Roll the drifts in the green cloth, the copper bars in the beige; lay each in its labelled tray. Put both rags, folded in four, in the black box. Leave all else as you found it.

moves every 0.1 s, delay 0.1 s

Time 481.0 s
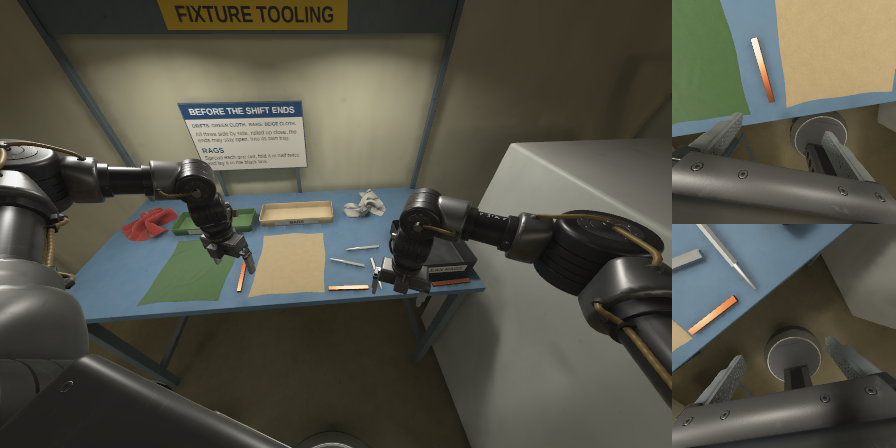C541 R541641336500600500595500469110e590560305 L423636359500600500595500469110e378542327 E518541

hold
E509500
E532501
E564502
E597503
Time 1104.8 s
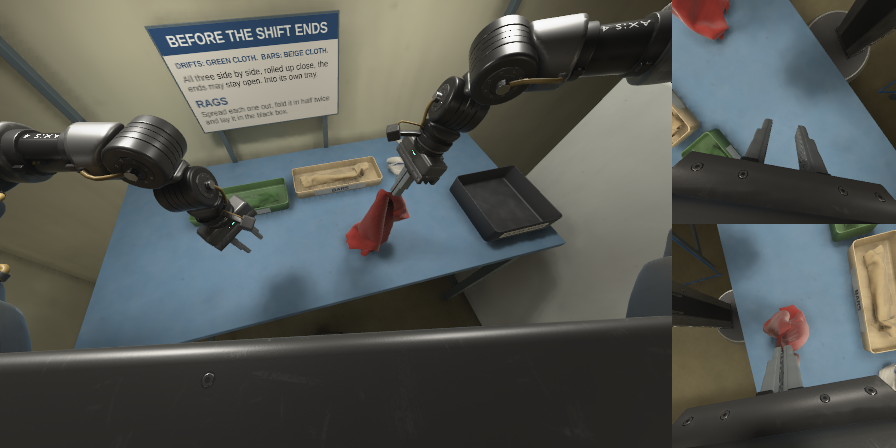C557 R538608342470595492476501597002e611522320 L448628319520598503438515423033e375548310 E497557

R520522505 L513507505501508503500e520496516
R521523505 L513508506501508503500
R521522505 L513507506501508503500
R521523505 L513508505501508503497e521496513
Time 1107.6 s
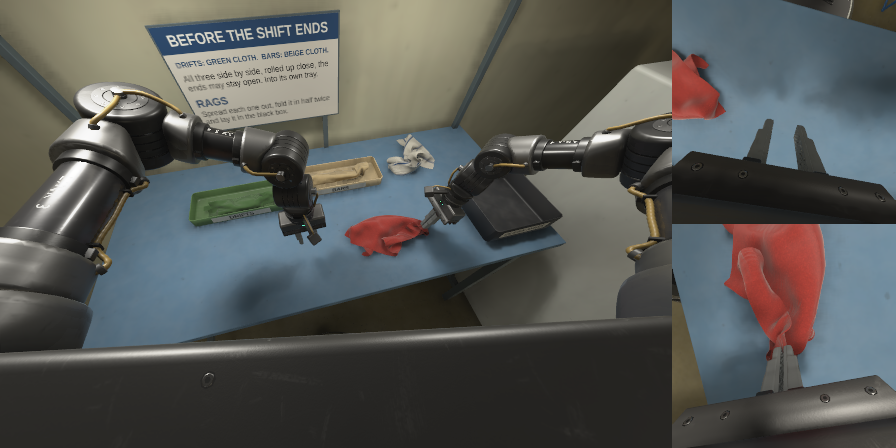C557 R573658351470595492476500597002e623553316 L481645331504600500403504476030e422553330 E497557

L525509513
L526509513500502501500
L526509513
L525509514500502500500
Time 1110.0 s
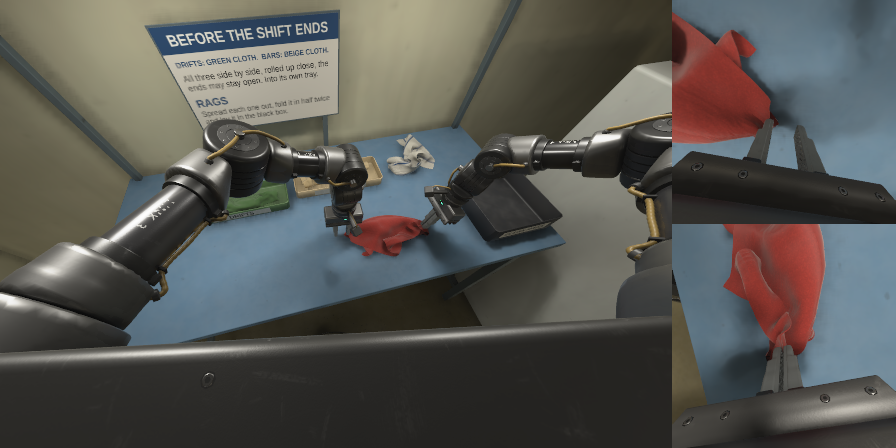C557 R573658351470595492476500597002e623553316 L504664347497600499401497484030e457566326 E497557

L500506500
L501506500
L500506500
hold
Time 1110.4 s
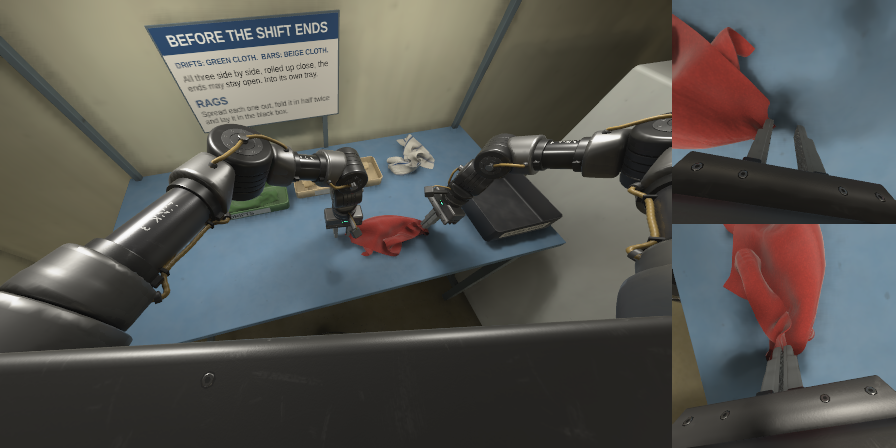C557 R573658351470595493476500597002e623553317 L504666347498600500401498484030e458567326 E497557

hold
L495504499
L490504498
L486504497
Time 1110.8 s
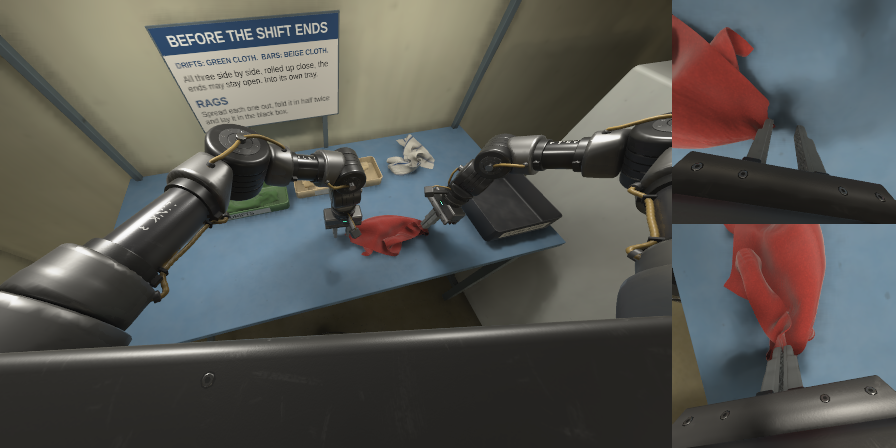C557 R573658351470595493476500597002e623553317 L503666347498600500401498484030e455567326 E497557

L484504497
L485504497e489497502
L485504498
L485504498
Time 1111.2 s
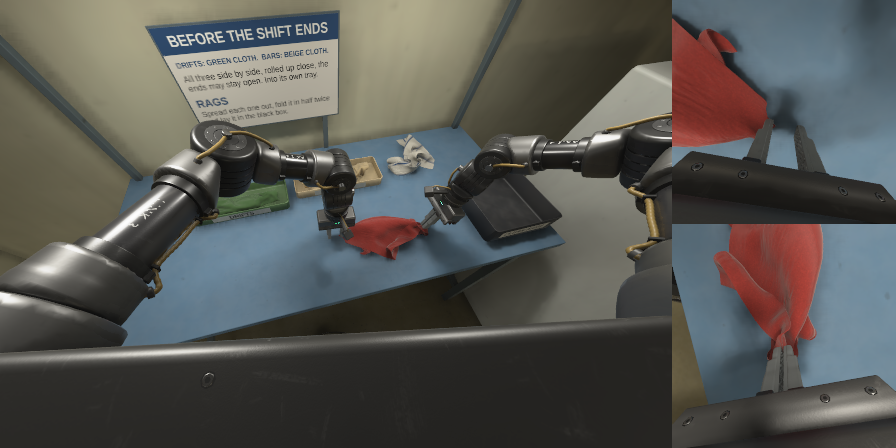C557 R573658351470595493476500597002e623554317 L497666346498600500401498484030e450566328 E497557

L486504497
L485504497
L486503498
L491499499
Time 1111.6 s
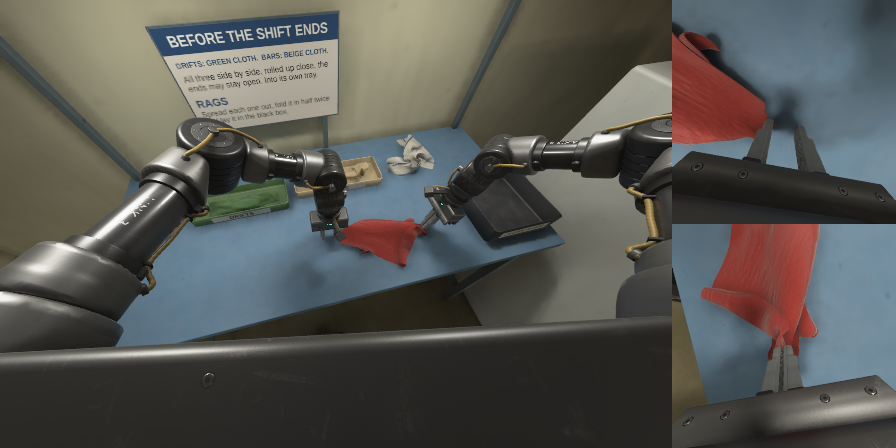C557 R573658351470595493476500597002e623554317 L492666345498600500401498484030e444566329 E497557

L498494500
L502490500500500500500
L504488500
L505491501
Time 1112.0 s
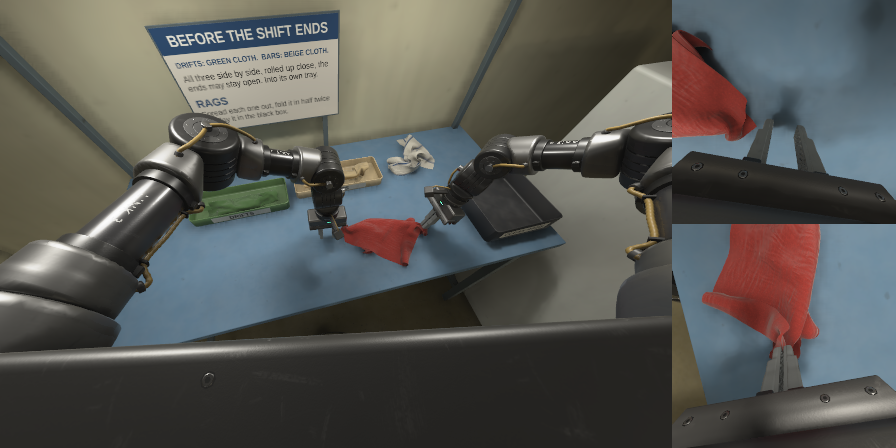C557 R573658351470595492476500597002e623554316 L492662345498600500401498484030e443563329 E497557

L509494501
L512495501500500499500
L512496501
L507498501
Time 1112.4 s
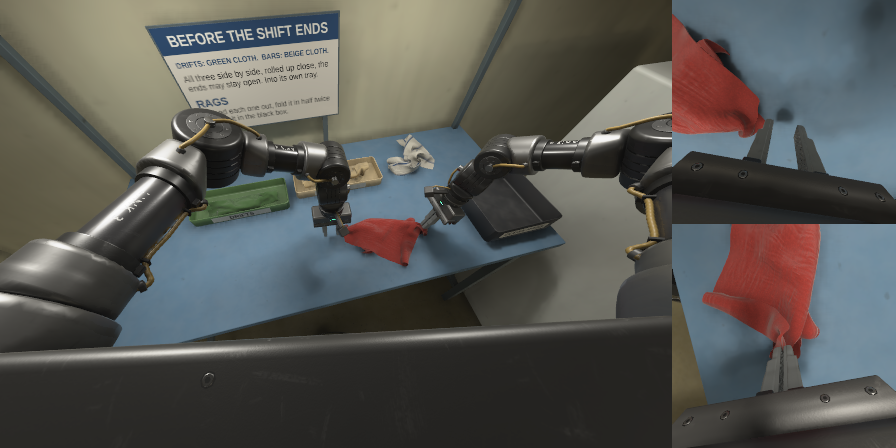C557 R573658351470595492476500597002e623554316 L497660346499600500401499484030e447562329 E497557

hold
hold
hold
hold
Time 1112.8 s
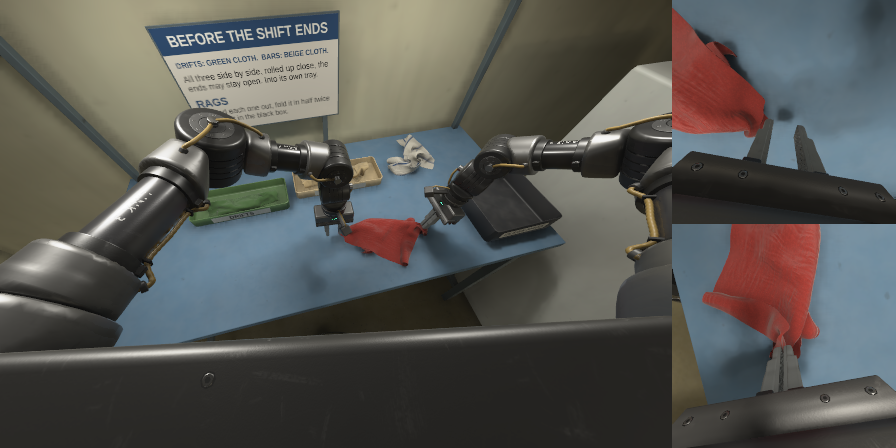C557 R573658351470595492476500597002e623554316 L497660346499600500401499484030e447562329 E497557

L509502503
L518504507500499499500
L522505509500499498500
L521505509
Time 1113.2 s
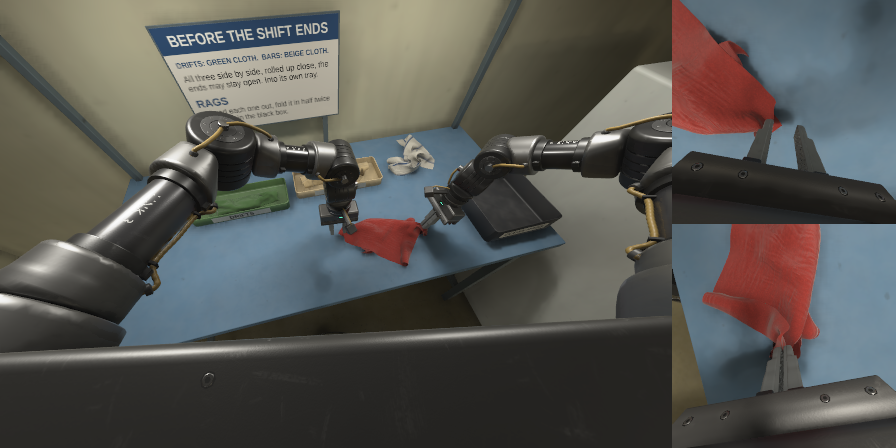C557 R573658351470595492476500597002e623554316 L503661348501600500401501483030e453563327 E497557

L514506506501499499500
L506507503
L501508501
L501507500500500499500
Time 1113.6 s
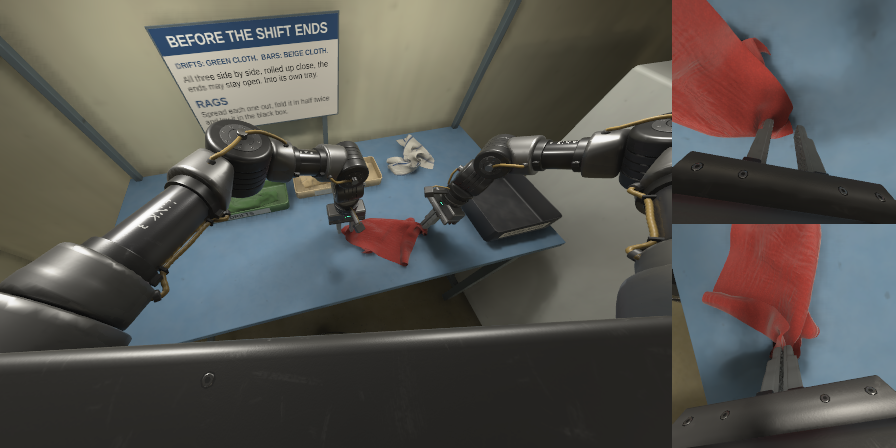C557 R573658351470595492476500597002e623554316 L507664350501600500402501483030e458566326 E497557

L501507500
L500507500
L500506500
L500505500
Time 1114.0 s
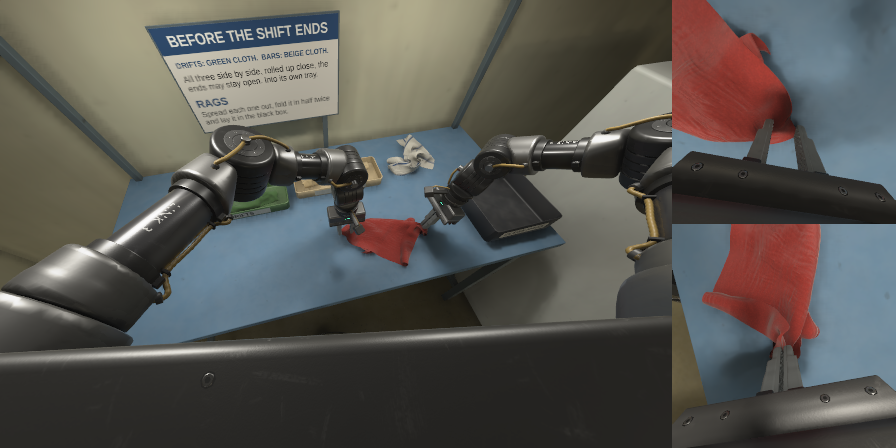C557 R573658351470595492476500597002e623554316 L508666350502600500402502483030e458567325 E497557

L499505500
hold
L500505500500500500493
hold
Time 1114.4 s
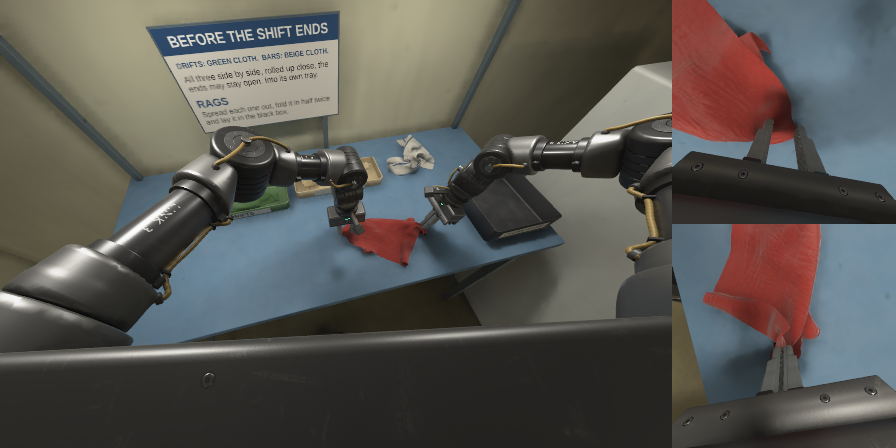C557 R573658351470595493476500597002e623554317 L508666350503600501402503483026e458568326 E497557

L499505499499500501500
hold
L498505499499500501496
hold
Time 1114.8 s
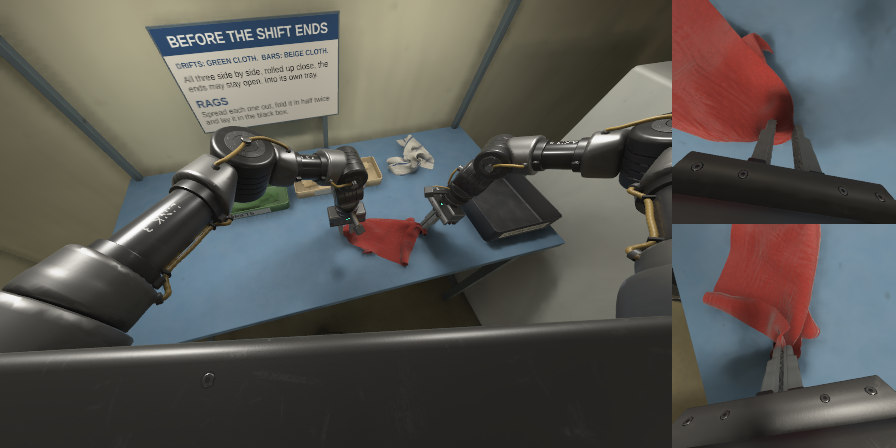C557 R573658351470595493476500597002e623554317 L508666350503600501402503483020e458568326 E497557

hold
hold
L498505499499500501494
hold
hold
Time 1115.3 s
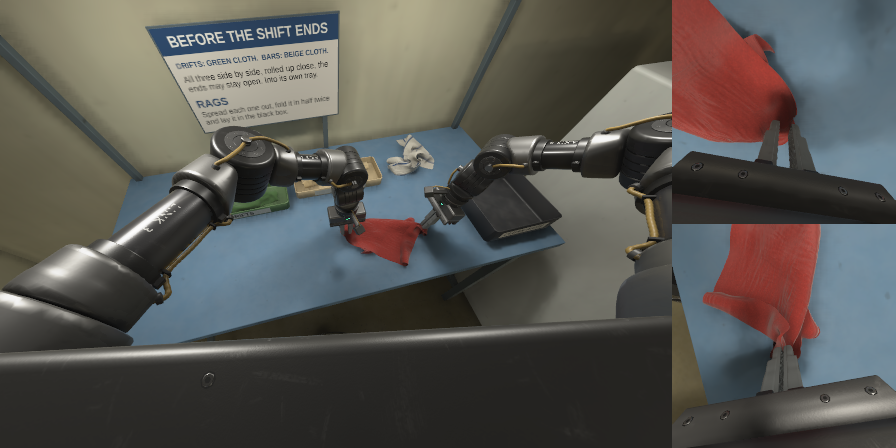C557 R573658351470595493476500597002e623554317 L508666350503600501402503483014e458568326 E497557

hold
L498505499500500501495
hold
hold
hold
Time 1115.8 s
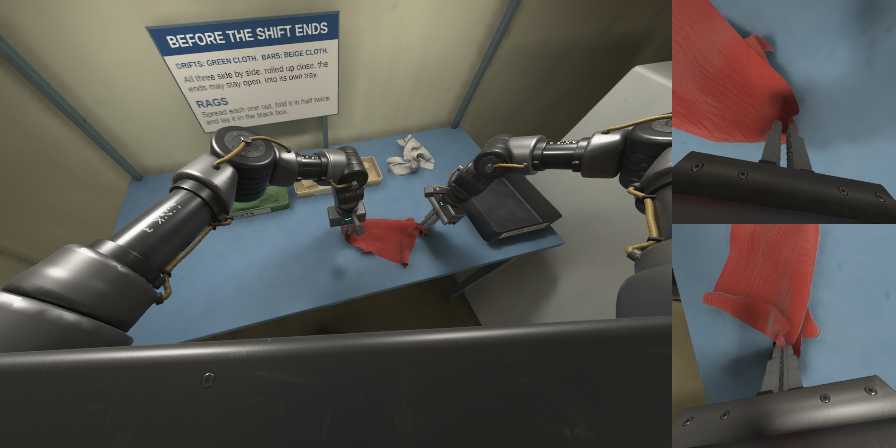C557 R573658351470595493476500597002e623554317 L508666350503600501402503483009e458568326 E497557

L498505499499500500497
hold
L498505500499500501504
hold
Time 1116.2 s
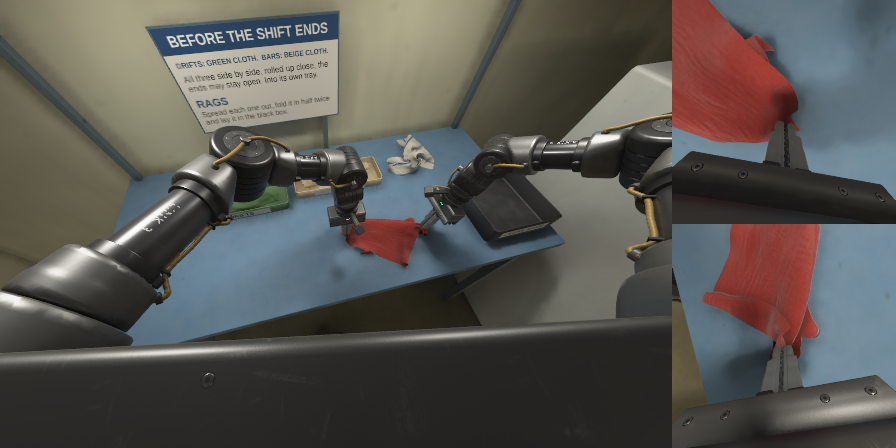C557 R573658351470595493476500597002e623554317 L508666350503600501402503483003e458568326 E497557

L498505499499500501495
hold
hold
hold
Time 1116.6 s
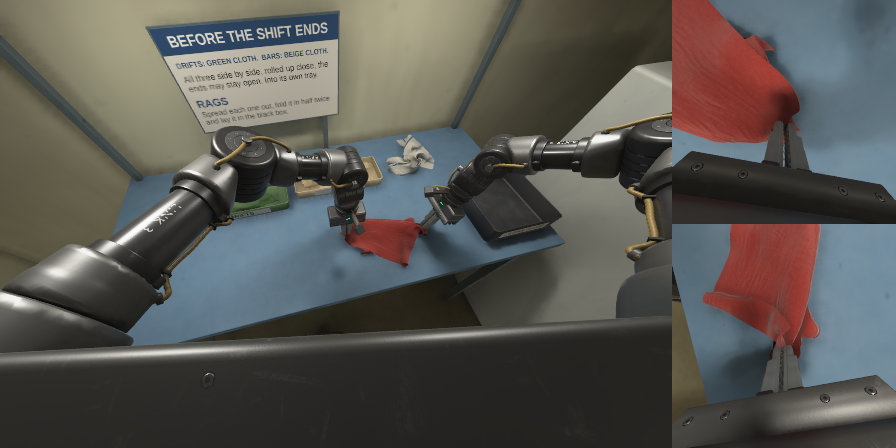C557 R573658351470595493476500597002e623554317 L508666350502600500402502483002e459568326 E497557

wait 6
L498502499500500500500
L500497499
L501492500500500499500
L502489500
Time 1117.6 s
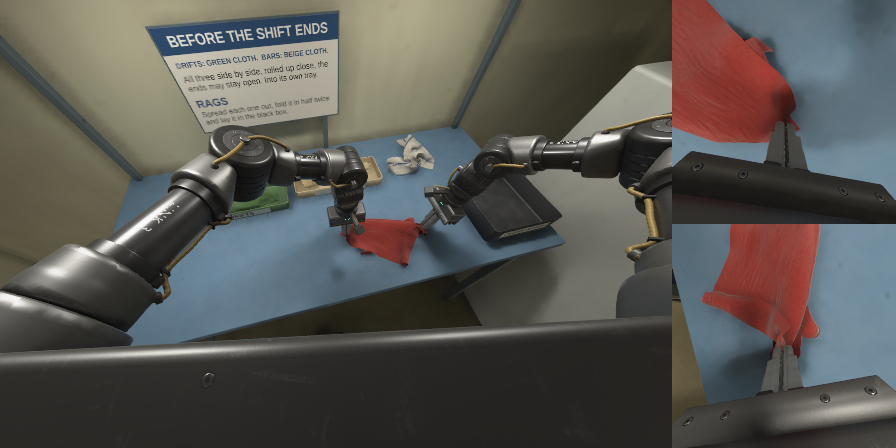C557 R573658351470595492476500597002e623554316 L508665350503600501402503483002e458566326 E497557

L502488500500500498500
L503488499
L502491499500500499500
L501496500
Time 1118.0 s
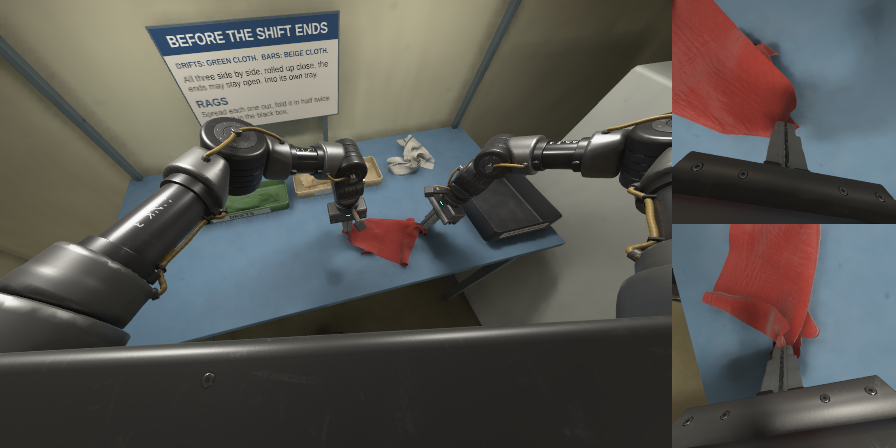C557 R573658351470595492476500597002e623554316 L509660350505600501402505483002e456563327 E497557

hold
L500500500
hold
R500501500500500500511
R500502500
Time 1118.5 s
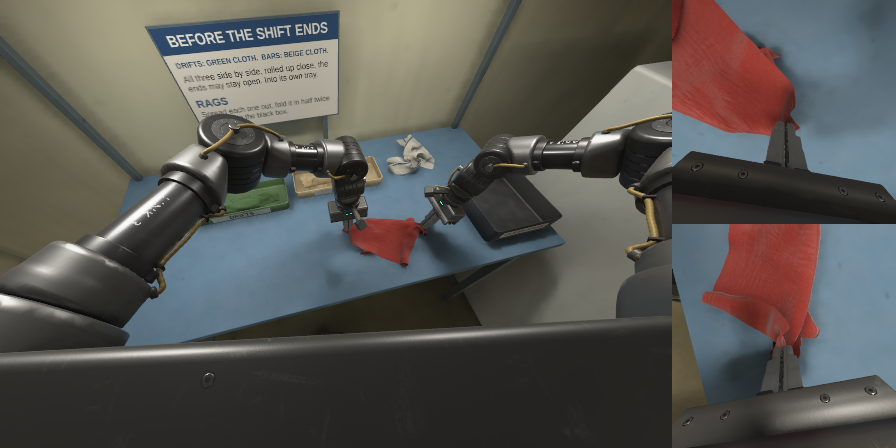C557 R573658351470595492476500597002e623554316 L509659350505600501402505483002e456563327 E497557

R499503500500500500525
R499503500
R500503500500500500517
R500503499
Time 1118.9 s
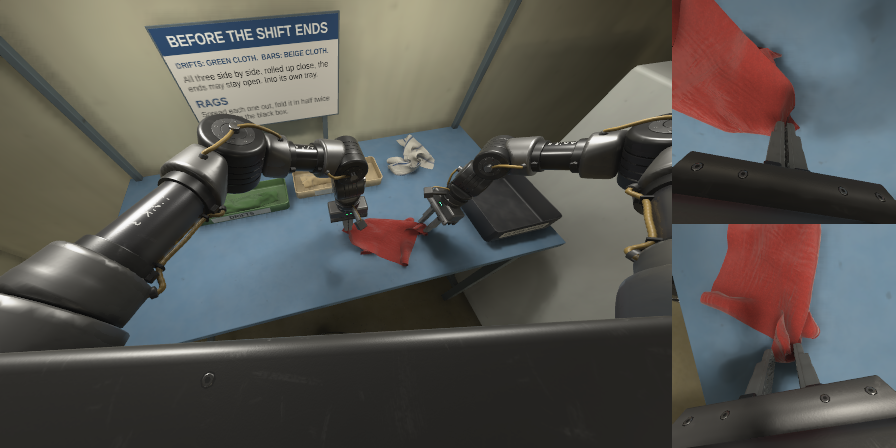C557 R573659351470595492476500597034e623554317 L509659350505600501402505483002e456563327 E497557

R501499500500500501500 L499496500500499499500
R504492501500501502500 L497488501500497497500
R507486501500503503500 L496482501501495495500
R507483501499503503500 L495481500501494495500
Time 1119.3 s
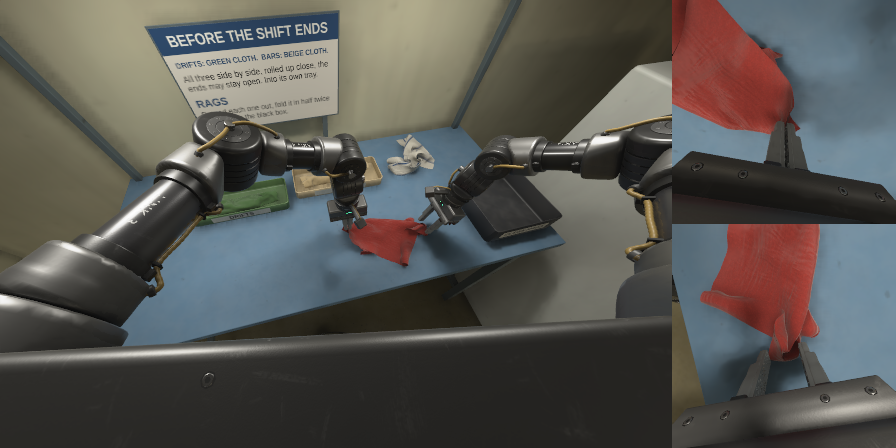C557 R574657351468595493477500597040e625553314 L508656350508600501402508480002e450561328 E497557

R507483502499502503500 L495481501501494495500
R508484502500502503500 L495481502500495495500
R504486501500503504500 L494480502500493496500e481486503
R497487500499504505500 L493476502501489496500
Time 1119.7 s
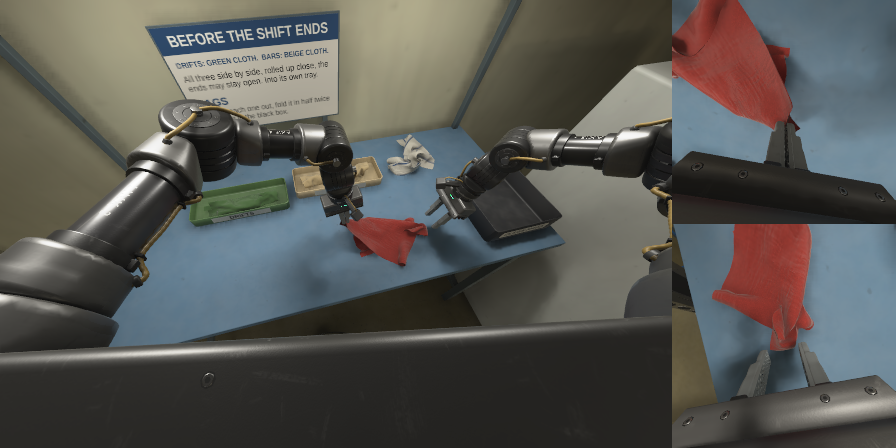C557 R577650352464593494481499598040e630550311 L506648351515599503405515472002e442556330 E497557

R492488499499505506500 L492473502502486495500
R490488498499506506500 L490473502502485495500
R490489498499506506500 L489473503502485495500
R490489499499505506500 L490473503502485496500
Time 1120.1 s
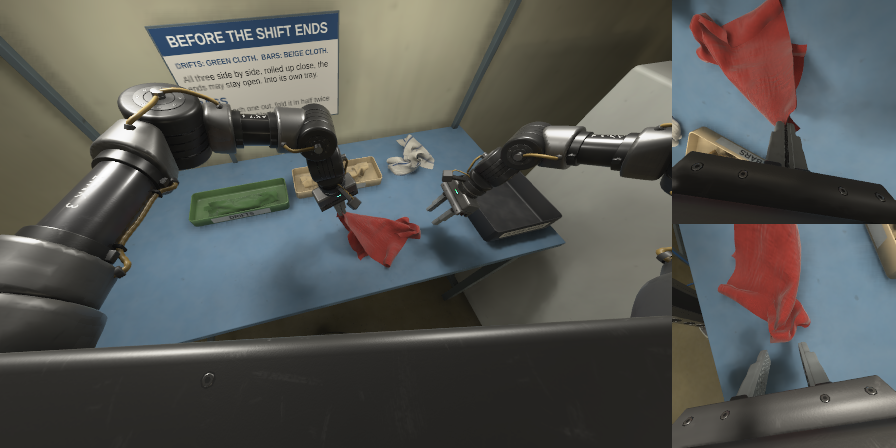C557 R574645352456589495489499599040e633550308 L503636352520597510414522454002e431551331 E497557

R491489499499505506500 L491472503502485496500
R491489499500506506500 L491472503503485495500
R491489498500506506500 L490473502503485495500
R490488498499506507500 L489472503502485495500
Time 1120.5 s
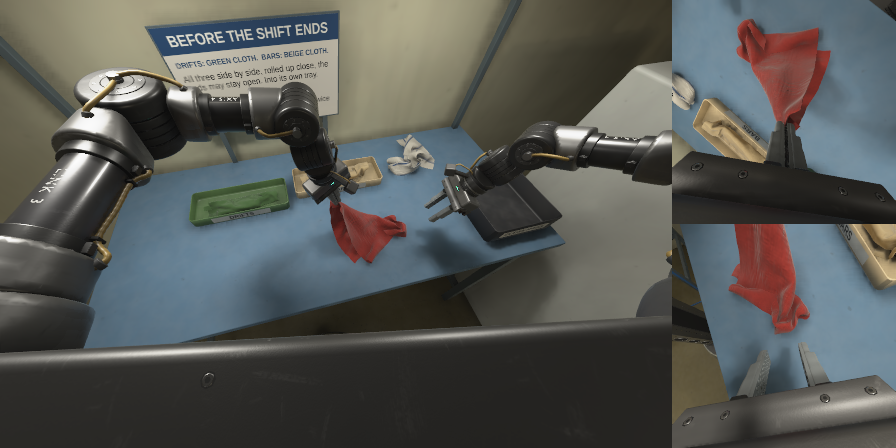C557 R570640351448585499497500600040e636550304 L499624353524595519429530437002e423546330 E497557

R489489498500505507500 L490473503502485496500e488479497
R488492498500505506500e505500492 L491476504503484498500e494472497
R487493498501506506500 L492477503504483499500e499472497
R487493498501506506500 L492477503504483499500e502475497
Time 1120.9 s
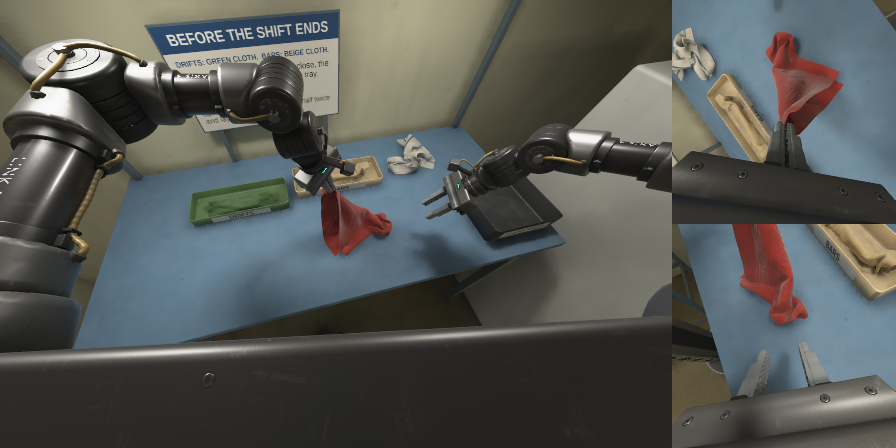C557 R565635351440580503505500600040e639551301 L495612355523593528447536424002e420535329 E497557

R487493497501506506500 L491478503504484499500e503470495
R487493497501505505500 L490477503504484499500e505465493
R490495498501504504500 L492483502502487499500e504473494
R494497499 L496492501501493499500
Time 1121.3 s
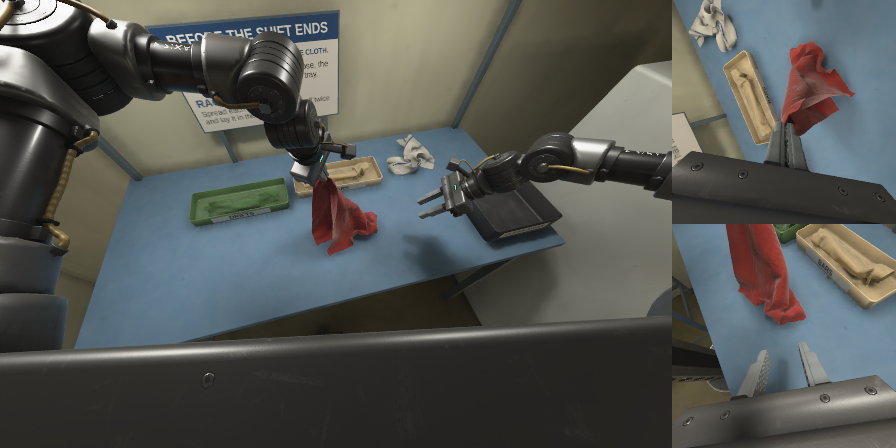C557 R560632350435575509513499599040e641552298 L491603356517591539466542416002e421523326 E497557

hold
hold
hold
L500500500
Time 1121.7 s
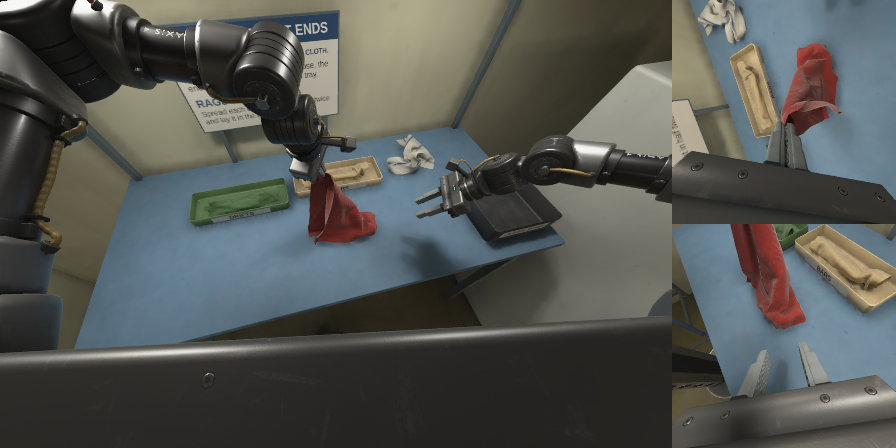C557 R559632349434574510514499599040e641553298 L490602356516591539470542415002e421522326 E497557

hold
R501500499
hold
hold
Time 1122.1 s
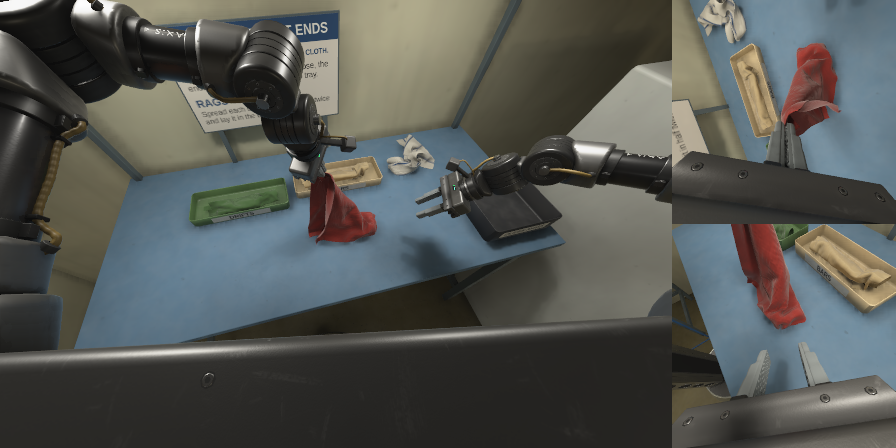C557 R559632349434574510514499599040e641553298 L490602356516591539470542415002e421522326 E497557

hold
hold
R494498499500503503500 L496491501502493499500e504485496
R489495498501505505500 L492481502503486499500e508472492
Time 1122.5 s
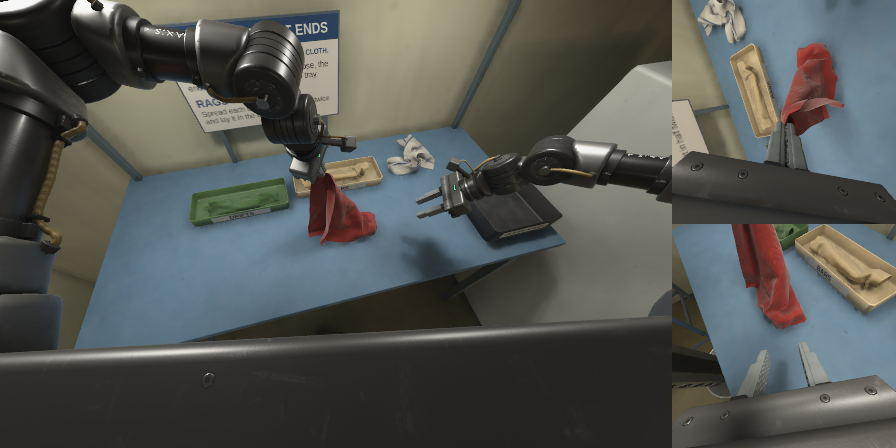C557 R559632349434574511515499599040e641553297 L490602356516590540470543414002e422520325 E497557

R487493496501506506500 L491475502504483499500e511466489
R487491496501506506500 L491476501504483499500e512465487
R487492497501506506500 L491476502504483499500e513464485
R487493498501505505500 L490477503503483499500e514467484
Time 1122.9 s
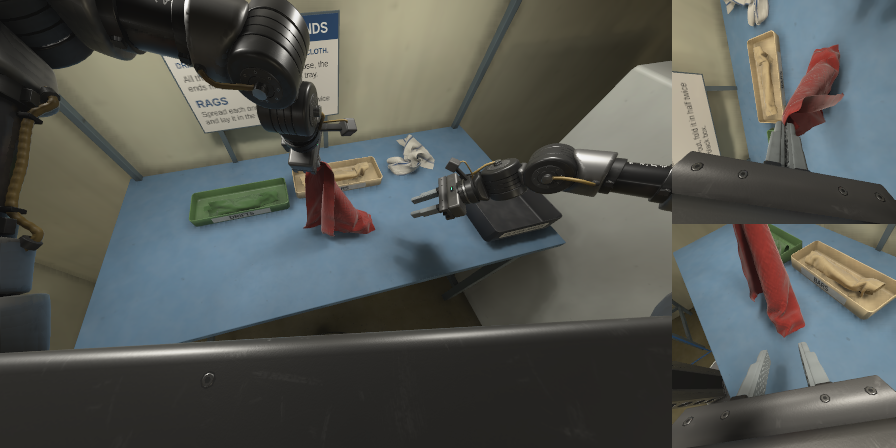C557 R553629348429568517523499597040e643555295 L486591357507588548493548413002e427506320 E497557

R487493498501505505500 L489477503504483498500e512473486
R486493498501506506500 L490477502504483499500e513474485
R485493498502506506500 L491480502503483500500e519474484
R485494497502506506500 L493482502503483501500e524476483
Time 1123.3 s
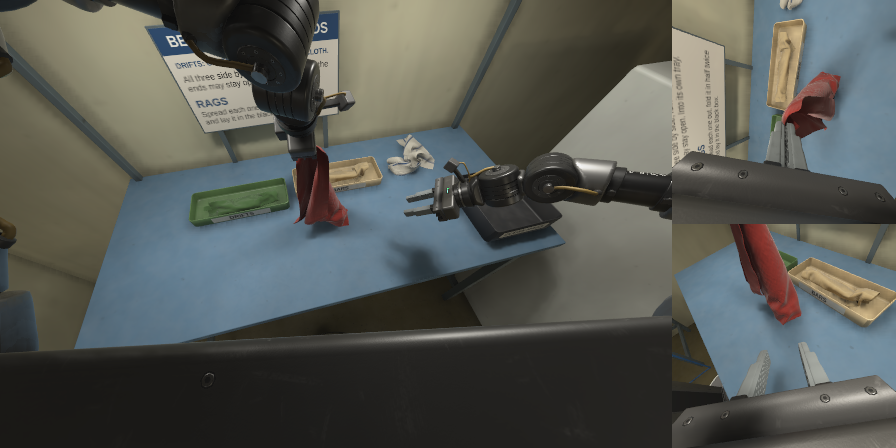C557 R548626347425562524531500595040e644557293 L482582358496585553515553416002e433494314 E497557

R485495498502506505500 L494483503503483501500e525478483
R484496498503506505500 L494484502503483501500e526480482
R483496498503506505500 L493484503503483501500e526482482
R484495498503507505500 L492484502502483502500e524487486
